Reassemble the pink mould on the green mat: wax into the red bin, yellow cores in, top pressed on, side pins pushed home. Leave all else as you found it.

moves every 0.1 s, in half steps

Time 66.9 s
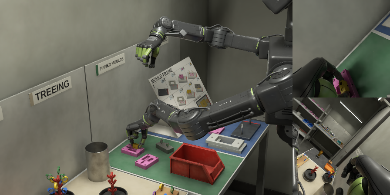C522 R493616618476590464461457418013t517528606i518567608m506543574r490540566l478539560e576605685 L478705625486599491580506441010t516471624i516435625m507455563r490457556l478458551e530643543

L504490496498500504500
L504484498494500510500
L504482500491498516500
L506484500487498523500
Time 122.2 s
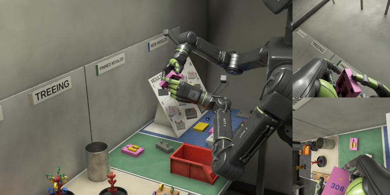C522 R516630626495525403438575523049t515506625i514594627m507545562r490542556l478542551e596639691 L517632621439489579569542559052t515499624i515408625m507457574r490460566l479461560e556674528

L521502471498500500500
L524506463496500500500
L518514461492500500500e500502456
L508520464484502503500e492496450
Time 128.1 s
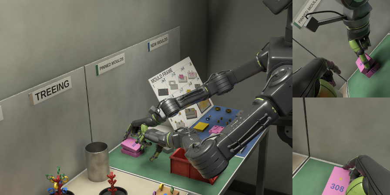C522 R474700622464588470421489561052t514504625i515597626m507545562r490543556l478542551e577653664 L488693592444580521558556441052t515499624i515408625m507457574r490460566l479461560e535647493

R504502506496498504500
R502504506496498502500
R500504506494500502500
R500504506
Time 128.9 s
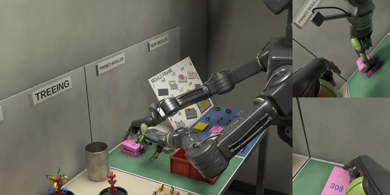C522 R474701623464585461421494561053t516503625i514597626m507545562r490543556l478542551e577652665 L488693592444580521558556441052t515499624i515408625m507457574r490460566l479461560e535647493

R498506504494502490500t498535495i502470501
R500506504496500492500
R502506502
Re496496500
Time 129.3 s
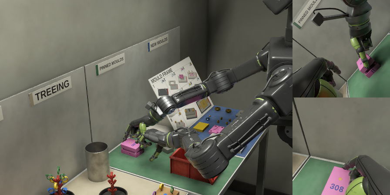C522 R474701623469585458421501561053t515503625i515596626m507545562r490543556l478542551e576651665 L488693592444580521558556441052t515499624i515408625m507457574r490460566l479461560e535647493

hold
R502506502
hold
hold
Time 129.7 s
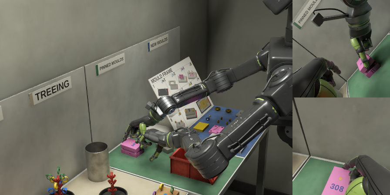C522 R474701623469585458421501561053t515503625i515596626m507545562r490543556l478542551e576651665 L488693592444580521558556441052t515499624i515408625m507457574r490460566l479461560e535647493

R504504502
R504502502
R502500502
R502498502
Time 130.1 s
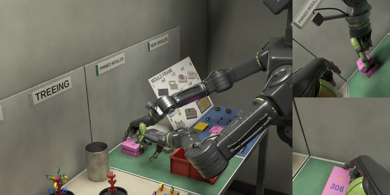C522 R474701623469585458421501561052t514503624i515596626m507545562r490543556l478542551e576651665 L488693592444580521558556441052t515499624i515408625m507457574r490460566l479461560e535647493

hold
R502498502t501535496i501471501
hold
hold
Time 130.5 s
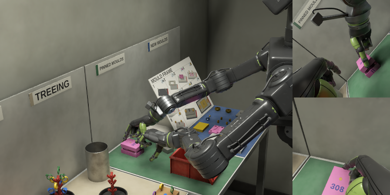C522 R474701623469586459421501561052t514503624i515596626m507545562r490543556l478542551e576650665 L488693592444580521558556441052t515499624i515408625m507457574r490460566l479461560e535647493

hold
hold
hold
hold
hold
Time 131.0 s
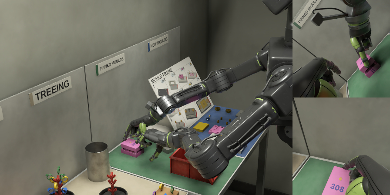C522 R474701623469586459421501561052t514503624i515596626m507545562r490543556l478542551e576650665 L488693592444580521558556441052t515499624i515408625m507457574r490460566l479461560e535647493

Rt502535496
hold
hold
hold
R502498500498502502500
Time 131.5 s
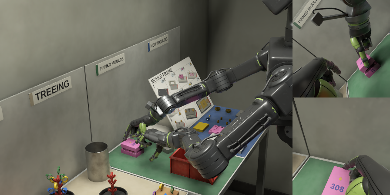C522 R474701623469586459421501561052t514503625i515596626m507545562r490543556l478542551e576650665 L488693592444580521558556441052t515499624i515408625m507457574r490460566l479461560e535647493

R502496500498502504500
hold
R500498498
hold
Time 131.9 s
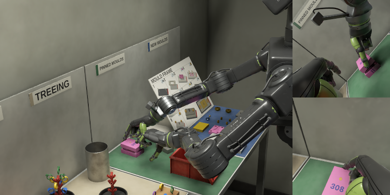C522 R474701623467585458421500562052t514503625i515596626m507545562r490543556l478542551e576651665 L488693592444580521558556441052t515499624i515408625m507457574r490460566l479461560e535647493

Rt503536496
R502500500
R502502500
R502502500
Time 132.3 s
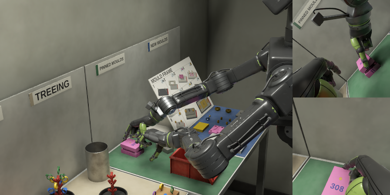C522 R474701623467585458421500562052t515504625i515597626m507545562r490543556l478542551e576651665 L488693592444580521558556441052t515499624i515408625m507457574r490460566l479461560e535647493

R502504500
R502506500
hold
R502498500
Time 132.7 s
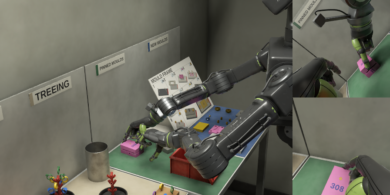C522 R474702623467585458421500562052t515504625i515597626m507545562r490543556l478542551e576652665 L487693592444580521558556441052t515499624i515408625m507457574r490460566l479461560e535647493

hold
hold
R502496500
Rt502538495i502467501
R502500500t502540494i502465501
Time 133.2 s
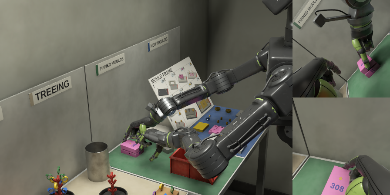C522 R474702623467585458421500562052t515504625i515597626m507545562r490543556l478542551e576652665 L488693592444580521558556441052t515499624i515408625m507457574r490460566l479461560e535647493

R502504500i502464500
R502508500
R502512500
R502518500
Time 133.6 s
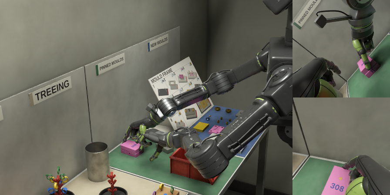C522 R474703623467584458421500562052t515504625i516597626m507545562r490543556l478542551e576652664 L488693592444580521558556441052t515499624i515408625m507457574r490460566l479461560e535647493

R504522500
R504526500
R502530500
R504532500t501540494i501461499
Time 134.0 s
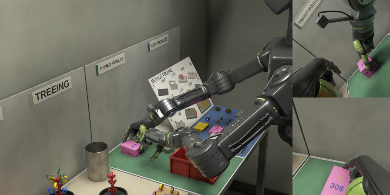C522 R474703623466584457421499561052t517503625i516596626m507545562r490543556l478542551e576653664 L488692592444580521558556441052t515499624i515408625m507457574r490460566l479461560e535647493

R504534498
hold
hold
hold
R504522498
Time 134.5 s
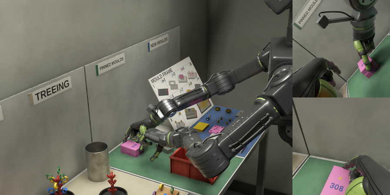C522 R474704623466584457421499561052t518503625i516595626m507545562r490543556l478542551e577653664 L488692592444580521558556441052t515499624i515408625m507457574r490460566l479461560e535647493

R504514498
R502502498
R502490498e496492504
R502486498e496490504
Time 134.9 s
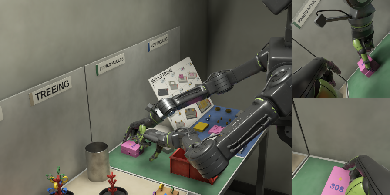C522 R473703623468585458421500561052t515503625i515595626m507545562r490543556l478542551e576652665 L487693592444580521558556441052t515499624i515408625m507457574r490460566l479461560e535647493

R504484498
R504486498
hold
hold
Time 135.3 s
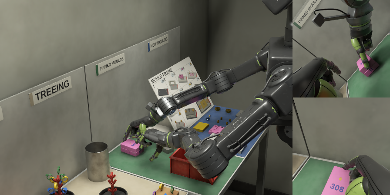C522 R474701623467585458421500562052t515503625i515595626m507545562r490543556l478542551e576651665 L488693592444580521558556441052t515499624i515408625m507457574r490460566l479461560e535647492

hold
R504494496500496500500t504540494 Lt500493500i500506500
R508490490500492500500 Lt500487500i500512500
R511486481500484500500 Lt500487500i500512500
R513484473500476502500 Lt500488500i500512500
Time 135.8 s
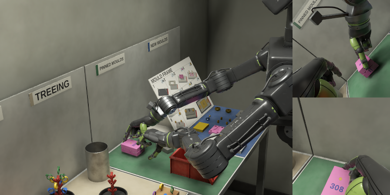C522 R474700621469585457419500558052t516503625i515595626m507545562r490543556l478542551e576650666 L488693592444580521558556441039t515491624i515416625m507457574r490460566l479461560e535647493

R517486467498470502500 Lt500490500i500512500
R519494465500470500500 Lt500491500i500511500
R515502467500472500500 Lt500492500i500505500
R513510471500478500500 Lt500500499i501503500
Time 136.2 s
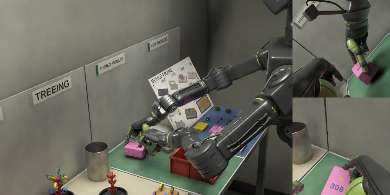C522 R478699613480585451407500538052t516503625i515595626m507545562r490543556l478542551e576648668 L488693592444580521558556441019t515478624i515430625m507457574r490460566l479461560e535647493

R509516484500486500500 Lt501491498i502512497m500500498r500500498l500500498
R506516492500492500500 Lt500499500i500503499m499500500r500499500l501500500
R504510498 Lt501489498i501511497m500500498r500500498l500500499
R504504500 Lt500502501i499494501m500500501r500500501l500500501
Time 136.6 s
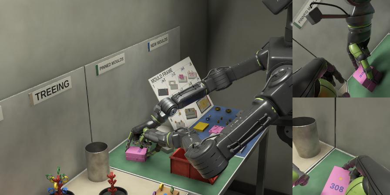C522 R479703611484585450405500531052t516503625i515595626m507545562r490543556l478542551e575649667 L488693592444580521558556441011t516473623i516437624m506457574r490460565l479461559e535647493

Lt500495500i500504500m500500499r500500499l500500499
Lt499505502i499493502m500500501r500500501l500500501
hold
hold
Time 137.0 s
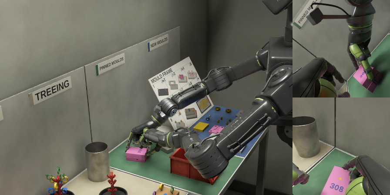C522 R479703611484585450405500531052t517503625i515595626m507545562r490543556l478542551e576649667 L488693592444580521558556441013t515473624i515434625m506457574r490460566l478461559e535647493

R502500500
R502502500
hold
hold
Rt500521499i501481502
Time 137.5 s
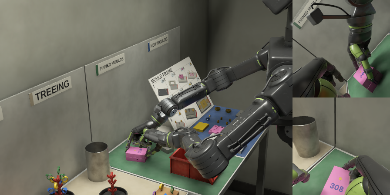C522 R479703611484585449405500531052t517503625i515595626m507545562r490543556l478542551e575649667 L488693592444580521558556441015t515475625i515432625m507457574r490460566l478461560e535647493

R504500500498500500500t499500500i500499500
Rt500498500i500502500
Rt500496500i500503500
Rt500487499i500505499m500499503r500499502l500499501
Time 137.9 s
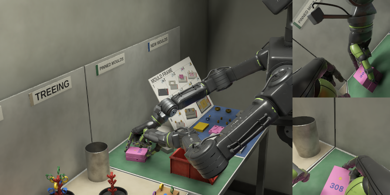C522 R479704611484584449405500531059t517499625i515600625m507545562r490543556l478542551e576649667 L488693592444580521558556441015t515475625i515432625m507457574r490460566l478461560e535647493

Rt499487498i500505498m500499507r500499504l500498504
Rt499491499i500506498m500498507l500499503
R502498500502500500500t499498499i500506498m500499507r500499506l501499505
Rt499501500i500506498m500500505l501499504
